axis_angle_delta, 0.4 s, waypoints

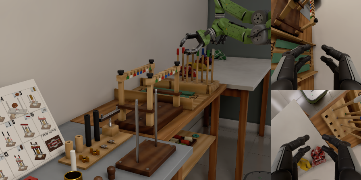R 503 -349 1037, 1 3 -100, 56 83 4, 33, tips 18 -25 147, 18 25 147, -18 24 146, -18 -25 147. L 557 112 1057, 66 62 -42, 59 -8 81, 29, tips 19 23 147, 18 -22 147, -18 -22 147, -18 22 147. Base. Camera -85 1771 1301, 48 -84 -26, -87 -49 -2

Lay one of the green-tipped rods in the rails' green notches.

right position: 0.0 0.0 0.0; rotation: -0.82 -0.57 -0.03 0.1; gripper: 3.3; thumb: 0.0 -0.1 0.0; index: 0.0 0.0 0.0; middle: 0.0 -0.1 0.1; ring: 0.0 0.1 0.0
left position: -2.6 -5.3 -2.5; rotation: 0.72 -0.09 -0.69 26.0; gripper: 2.8; thumb: 0.0 -0.1 0.0; index: 0.0 0.0 0.0; middle: 0.0 0.0 0.0; ring: 0.0 0.0 0.0
base: 0.0 0.0 0.0
